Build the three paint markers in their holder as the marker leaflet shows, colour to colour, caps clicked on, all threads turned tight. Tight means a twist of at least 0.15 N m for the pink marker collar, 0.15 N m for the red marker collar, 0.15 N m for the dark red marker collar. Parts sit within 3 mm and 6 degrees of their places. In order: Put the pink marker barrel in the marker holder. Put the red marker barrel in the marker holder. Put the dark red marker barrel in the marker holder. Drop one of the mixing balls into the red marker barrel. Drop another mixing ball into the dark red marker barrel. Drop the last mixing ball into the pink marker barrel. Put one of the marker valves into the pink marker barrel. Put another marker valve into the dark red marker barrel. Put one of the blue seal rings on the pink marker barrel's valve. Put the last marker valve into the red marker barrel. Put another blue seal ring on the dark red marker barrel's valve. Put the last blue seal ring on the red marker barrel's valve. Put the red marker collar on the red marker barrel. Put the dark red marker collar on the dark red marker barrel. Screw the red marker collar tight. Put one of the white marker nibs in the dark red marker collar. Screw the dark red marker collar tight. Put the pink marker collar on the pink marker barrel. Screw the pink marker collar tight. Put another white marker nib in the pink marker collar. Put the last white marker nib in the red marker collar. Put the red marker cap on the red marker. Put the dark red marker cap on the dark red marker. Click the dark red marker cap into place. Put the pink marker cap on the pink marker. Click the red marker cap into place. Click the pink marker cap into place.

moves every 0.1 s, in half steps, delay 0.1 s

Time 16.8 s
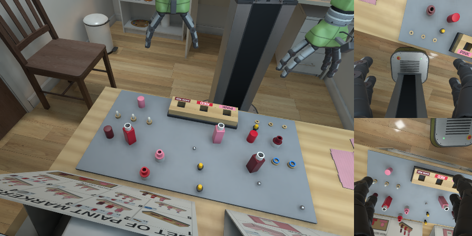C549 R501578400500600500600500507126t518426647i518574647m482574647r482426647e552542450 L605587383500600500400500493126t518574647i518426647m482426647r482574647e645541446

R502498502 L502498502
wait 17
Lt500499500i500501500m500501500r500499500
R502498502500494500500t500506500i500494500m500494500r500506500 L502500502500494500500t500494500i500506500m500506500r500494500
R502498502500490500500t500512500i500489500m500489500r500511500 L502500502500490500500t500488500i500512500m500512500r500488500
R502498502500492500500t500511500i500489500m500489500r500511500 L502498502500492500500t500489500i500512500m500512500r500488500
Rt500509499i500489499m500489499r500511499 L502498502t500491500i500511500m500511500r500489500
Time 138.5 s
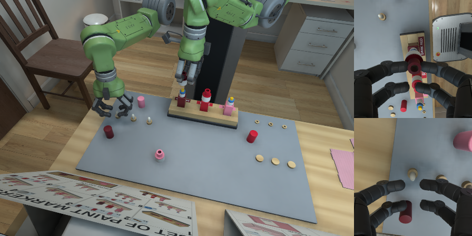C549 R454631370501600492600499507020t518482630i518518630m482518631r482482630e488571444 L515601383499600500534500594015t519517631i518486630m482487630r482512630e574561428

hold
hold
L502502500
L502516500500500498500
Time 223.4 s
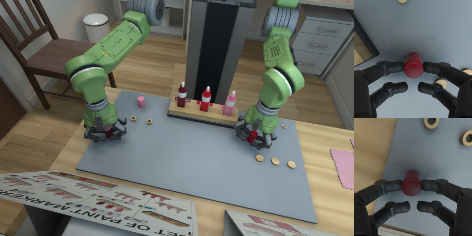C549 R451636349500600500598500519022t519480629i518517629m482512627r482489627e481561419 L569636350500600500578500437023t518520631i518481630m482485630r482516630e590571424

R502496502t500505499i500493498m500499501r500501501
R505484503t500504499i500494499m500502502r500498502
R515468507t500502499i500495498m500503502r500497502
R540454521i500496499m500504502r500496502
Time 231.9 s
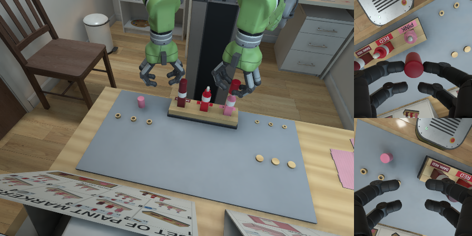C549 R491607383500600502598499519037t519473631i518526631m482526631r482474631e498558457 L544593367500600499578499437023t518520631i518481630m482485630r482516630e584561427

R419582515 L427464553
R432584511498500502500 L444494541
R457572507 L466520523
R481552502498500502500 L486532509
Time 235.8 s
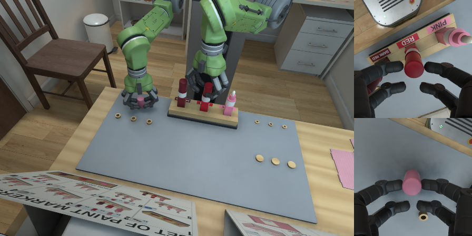C549 R474636385500600500598500520022t519480631i518518631m482513629r482487629e497567458 L529608377503600499577497437030t518524631i518478631m482481630r482520630e581563430

Ri500497499 L502470502r500502500
L502474502t500494500i500503500m500503500r500497500
Rm500501500 L502484500t500493500i500505500m500505500r500495500
L502496500i500505500
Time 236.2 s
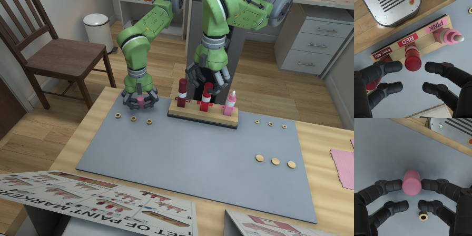C549 R474636385500600500598500520023t519479631i518518631m482515630r482485630e497567458 L529603377503600499577497437030t518523631i518477631m482477631r482523630e581560430

Ri500498499 Li500505500m500505500r500495500
L502502502t500498500i500505500m500505500r500495500
Li500505500m500505500r500495500
Lt500497500i500505500m500505500r500495500
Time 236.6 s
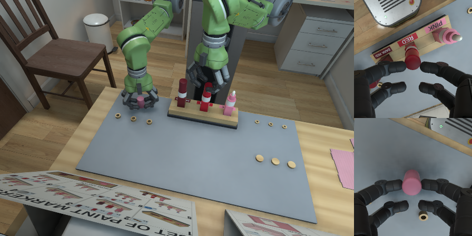C549 R474636385500600500598500520023t519479631i518519631m482515630r482485630e497567458 L530603377503600499577497437018t518517631i518483631m482483631r482517630e581560430

L502500502t500496500i500505500m500505500r500495500
L502502500i500505500m500505500r500495500
Lt500496500i500505500m500505500r500495500
L500502500t500496500i500505500m500505500r500495500
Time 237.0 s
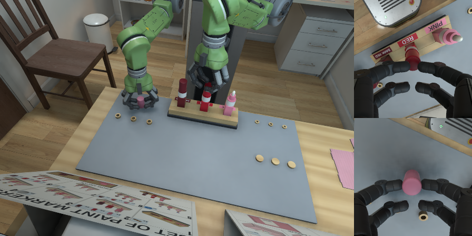C549 R474636385500600500598500520023t519479631i518519631m482515630r482485630e497567458 L530603377503600499577497437009t518513631i518489631m482489631r482511631e581560430

L500504502t500496500i500505500m500505500r500495500
L502508502t500495500i500504500m500505500r500496500
L502512502t500495500
L502516502t500500499m500501499r500498499
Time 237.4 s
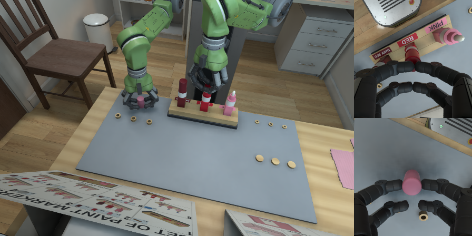C549 R474636385500600500598500520023t519479631i518519631m482515630r482485630e497567458 L529604377503600499577497437000t518509631i518494631m482493631r482507631e581561430

L502524502t500499499i500504498m500505497r500495497
L503530503t500497498i500508497m500508495r500491495
L505532503t500495498i500508497m500510494r500490494
L505534503
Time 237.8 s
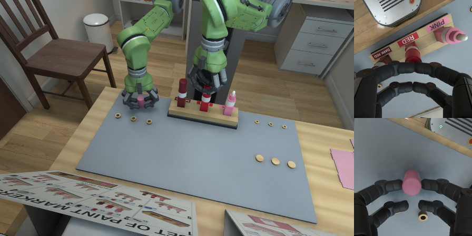C549 R474636386500600500598500520023t519479631i518519631m482515630r482485630e497567458 L529605377503600499577497437000t518507628i518496627m482494631r482506631e580561429

Lt500495500
hold
hold
R500476498 L508512502
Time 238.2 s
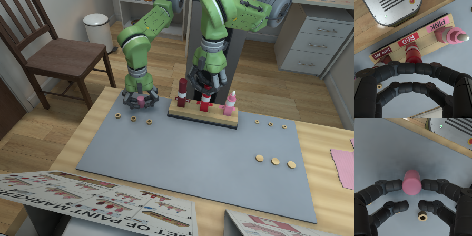C549 R474636386500600500598500520023t519479631i518519631m482515630r482485630e497567458 L529606377503600499578497437000t518508626i518496626m482494631r482505631e580562429

R500450498 L507494504
R500416498 L506482501t500500502i500501502m500503497r500497497
R504392499 L508472500t500509502i500490502m500492499r500509499
R527384498500498500500 L528472494498496502500t500515503i500482502m500484500r500516500
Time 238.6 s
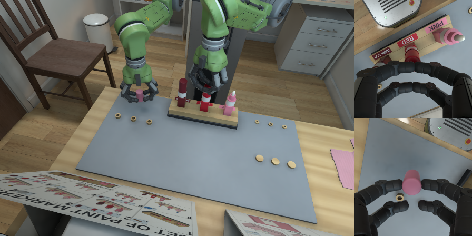C549 R474624385500600500598500520023t519479631i518519631m482515630r482485630e497565459 L529604376503600500577497437000t518508630i518495629m482494631r482506630e581561429

R556392496500494500500 L554482489500494502500t500514501i500483501m500484501r500516501
R584408490502490500500 L585490478500492502500
R604422484502486498500 L605492468500490502500t500503499i500495500m500495500
R615436481502486498500 L617492465500488500500
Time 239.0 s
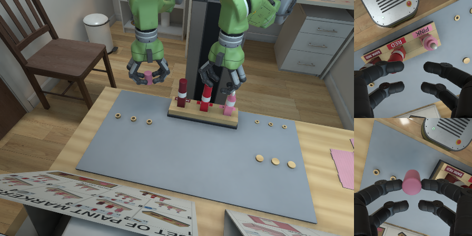C549 R486603384499600500597501525023t519479631i518519631m482515630r482485630e498559458 L542600373502600499580498440028t518523631i518478631m482478631r482522631e585560431

R619444481502486498500 L621492463500488500500
R621448482502486498500e515458469 L621492463500488500500e517498508
R620450484502484498500e511470480 L620492465500488500500e518490502
R620450484502484498500 L618492465500488498500
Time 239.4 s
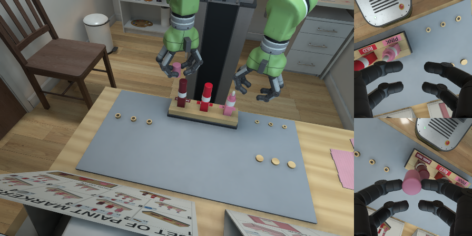C549 R510591379499600501594500535023t519479631i518519631m482515630r482485630e500552453 L566598365500600500585500447030t518523631i518477631m482477631r482523631e591559434

R623452482502484498500 L618494465500488498500
R623450480500486498500 L612494468500490500500
R621456482500486500500 L597496470498492500500
R620470484500486500500 L568506480498494498500
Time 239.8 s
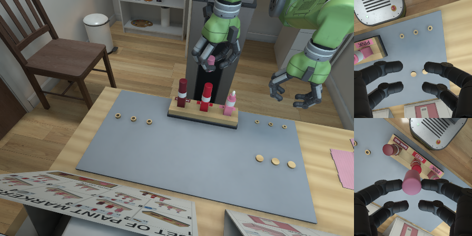C549 R535582376499600502590500544023t519479631i518519631m482515630r482485630e507545443 L589597358499600500589501454030t518523631i518477631m482477631r482523631e594557432

R610490486500486498500 L537516490500496498500
R578526491500490498500 L513514497
R544556495500494498500
R516564500
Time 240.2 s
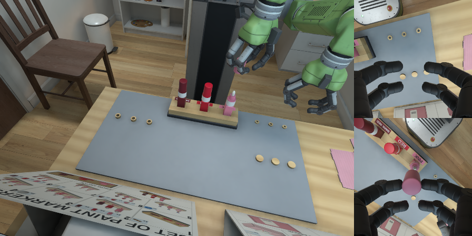C549 R554583373498600503586501552023t519479631i518519631m482515630r482485630e517543434 L597600356500600501590501456030t518523631i518477631m482477631r482523631e596557430

R502552502
R497530503
R498512502
hold
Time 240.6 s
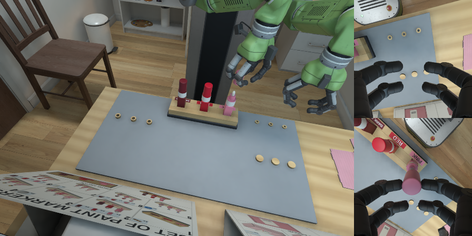C549 R556592372499600503585500552023t519479631i518519631m482515630r482485630e518550434 L597600356500600500590500456030t518523631i518477631m482477631r482523631e596558430

hold
hold
hold
R497498503 L497498503
R495498505 L495496505
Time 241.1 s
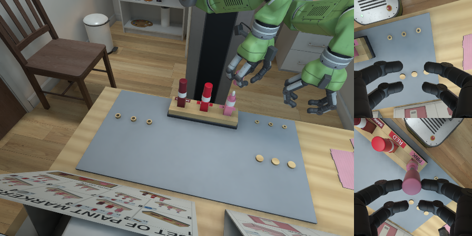C549 R556592372499600502585500552023t519479631i518519631m482515630r482485630e518551434 L597600356500600500590500456030t518523631i518477631m482477631r482523631e596558430

hold
hold
L500500502
hold
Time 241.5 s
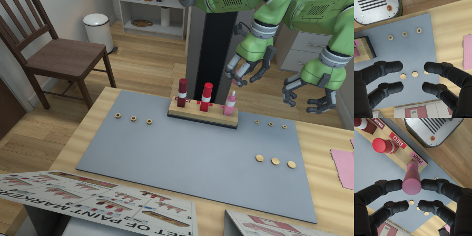C549 R555592373499600502585500552023t519479631i518519631m482515630r482485630e517551434 L596600356500600500590500456030t518523631i518477631m482477631r482523631e596557430

R500506500498500500500
R502518500496500501500
R502532500496500501500
R500542500
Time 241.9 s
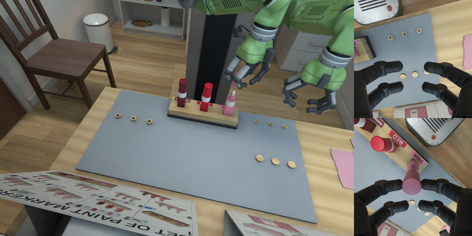C549 R556594372498600501585501552023t519479631i518519631m482515630r482485630e517552435 L596600356500600500590500456030t518523631i518477631m482477631r482523631e596558430

R498546502498500500500
R498540502
R498530502
R498520502
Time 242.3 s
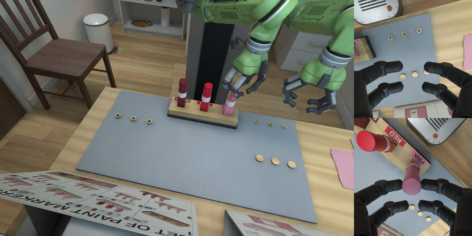C549 R556603372498600500585502552023t519479631i518519631m482515630r482485630e517557436 L596600356500600500590500456030t518523631i518477631m482477631r482523631e596558430

R499512504
hold
R500500502
hold
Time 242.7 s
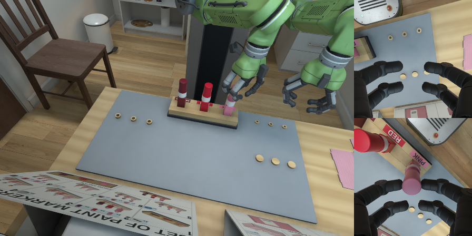C549 R556606372498600500585502552023t519479631i518519631m482515630r482485630e516558436 L596600356500600500590500456030t518523631i518477631m482477631r482523631e596558430

hold
R498506502
R498514502t500501499
R499514504t500501500i500499500
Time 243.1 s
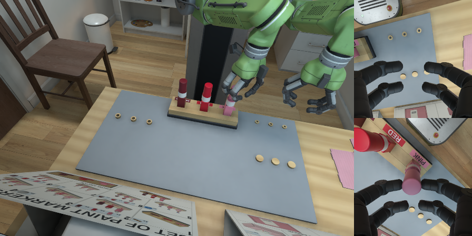C549 R556607372498600500585502552023t519479631i518519631m482515630r482485630e516558436 L596600356500600500590500456030t518523631i518477631m482477631r482523631e596558430

R500508502t500499500i500501500
Rt500498500i500502500m500502500r500498500
Rt500498500i500502500m500503500r500497500
Rt500497500i500503500m500504500r500496500
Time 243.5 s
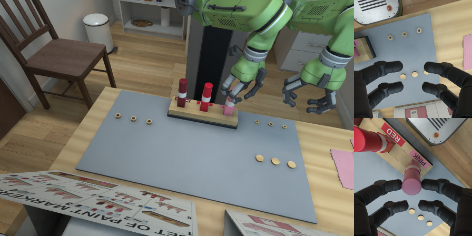C549 R556608372498600500585502552026t519478631i518520631m482516630r482484630e516559437 L596600356500600500590500456030t518523631i518477631m482477631r482523631e596558430

R498496502t500497500i500504500m500506501r500494501
R497486503t500499500r500494501
R497474503
R498470502t500501499m500502500
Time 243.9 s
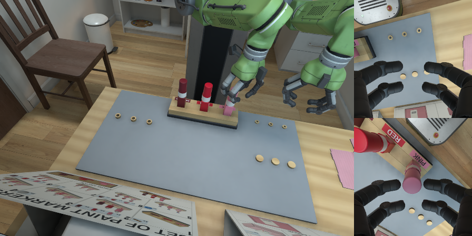C549 R555607372498600500585501552032t519475631i518524631m482522631r482478630e516559437 L596600356500600500590500456030t518523631i518477631m482477631r482523631e596558430

R497474503t500506499i500496499m500497500r500503500
Rt500507499i500494499m500495500r500505500
hold
Rt500503500i500495500m500495500r500505500
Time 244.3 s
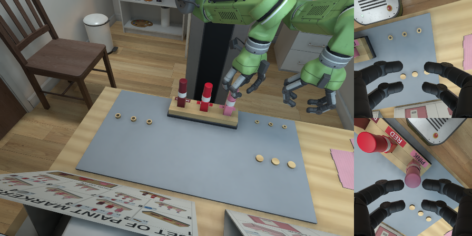C549 R555603372498600500585502552023t519481630i518520631m482519631r482480631e516557436 L596600356500600500590500456030t518523631i518477631m482477631r482523631e596558430

R500500500i500495500m500495500r500505500
Rt500502500i500495500m500495500r500505500
R500502502t500503500i500495500m500495500r500505500
Rt500503500i500495500m500495500r500505500
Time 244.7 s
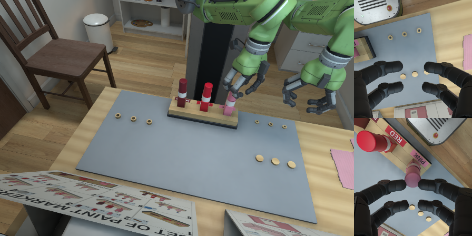C549 R555603372498600500585502552015t519484630i518515630m482514631r482486631e516557436 L596600356500600500590500456030t518523631i518477631m482477631r482523631e596558430

Rt500504500i500495500m500495500r500505500
Rt500504500i500495500m500495500r500505500
R498502502t500504500i500495500m500495500r500505500
R498504502t500504500i500495500m500495500r500505500
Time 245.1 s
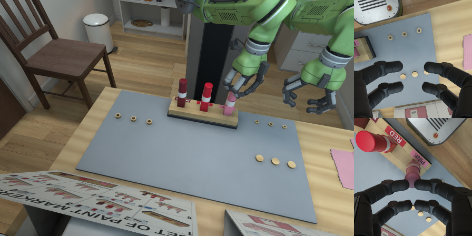C549 R555603372498600500585502552005t519488630i518509631m482508631r482491631e516557436 L596600356500600500590500456030t518523631i518477631m482477631r482523631e596558430

R500508502t500504500i500496500r500504500
R499512504t500504500i500497500
R499516504t500504500
R497524503t500499500i500499500m500497498
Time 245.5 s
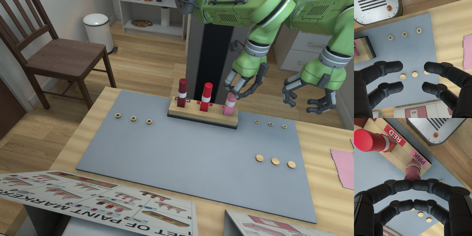C549 R556604372499600499585502552000t519492630i518505630m482507632r482494632e516558436 L596600356500600500590500456030t518523631i518477631m482477631r482523631e596557430

R497530503t500501499i500496498m500494496r500506496
R495534503t500503498i500493497m500491494r500509494
R495534505t500505500i500493498m500490494r500510494
R495534505t500504501
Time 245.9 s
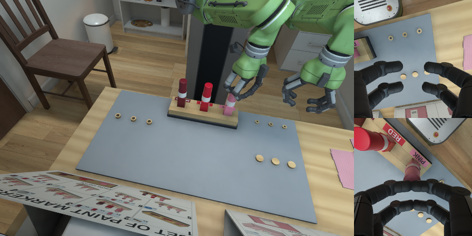C549 R556606372499600499585502552000t519493626i518504626m482506631r482494631e517558436 L596599357500600500590500456030t518523631i518477631m482477631r482523631e596557430

hold
hold
hold
R493512505
R492494506r500509495
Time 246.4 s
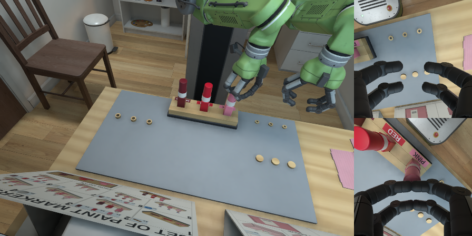C549 R556606372498600500585502552000t519493626i518504626m482506631r482494631e517558435 L596599357500600500590500456030t518523631i518477631m482477631r482523631e596558430

R495480505t500499503i500500502m500497497r500503497
R491472504t500490502i500510502m500508499r500491499
R466474507t500485503i500518502m500516500r500484500
R432482511498498500500t500487501m500516501r500484501 L499496506
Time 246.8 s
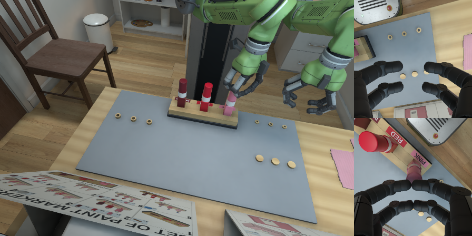C549 R554602372498600500585501552005t519488630i518508629m482509630r482491630e516557436 L596600356500600501590500456030t518523631i518477631m482477631r482523631e596558430

R398488514i500511501
R376492513500498500500i500505500
R366494513502498498500
R364494513
